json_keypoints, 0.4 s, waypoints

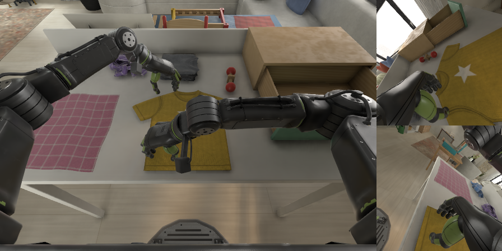R 329 76 902, 0 0 -100, 21 98 0, 49, tips 15 15 125, 21 79 125, 4 79 125, -12 80 122, -28 82 110. L 600 83 912, -1 0 -100, -30 95 0, 49, tips 15 -15 125, 21 -79 125, 4 -79 125, -12 -80 122, -28 -82 110. Base. Head 0 54. Camera 97 1 1372, 59 0 -81, 0 -100 0
{"right": {"points": [328.6, 75.8, 1021.8, 321.3, 42.1, 901.7, 336.2, 110.0, 901.9], "thumb": [14.9, 14.6, 124.6], "index": [21.0, 79.0, 125.2], "middle": [4.1, 79.2, 125.3], "ring": [-12.4, 80.2, 121.7], "little": [-27.6, 82.2, 109.5]}, "left": {"points": [600.7, 82.7, 1031.8, 589.2, 116.1, 911.9, 610.3, 49.9, 911.6], "thumb": [15.0, -14.7, 124.6], "index": [20.9, -79.0, 125.2], "middle": [4.1, -79.3, 125.3], "ring": [-12.4, -80.3, 121.7], "little": [-27.6, -82.2, 109.6]}, "base": [0.0, 0.0, 0.000], "head": [0.000, 0.942]}

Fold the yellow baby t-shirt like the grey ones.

{"right": {"points": [328.0, 75.9, 1009.4, 320.9, 41.9, 889.4, 335.3, 110.3, 889.5], "thumb": [15.4, 14.7, 124.2], "index": [20.9, 79.2, 125.2], "middle": [4.1, 78.5, 125.2], "ring": [-12.5, 80.5, 121.7]}, "left": {"points": [605.5, 74.3, 1005.4, 596.5, 108.4, 885.5, 614.2, 40.7, 885.4], "thumb": [15.4, -14.7, 124.2], "index": [20.9, -79.2, 125.2], "middle": [4.1, -78.9, 125.2], "ring": [-12.5, -80.0, 121.7]}, "base": [0.1, 0.1, 0.000]}
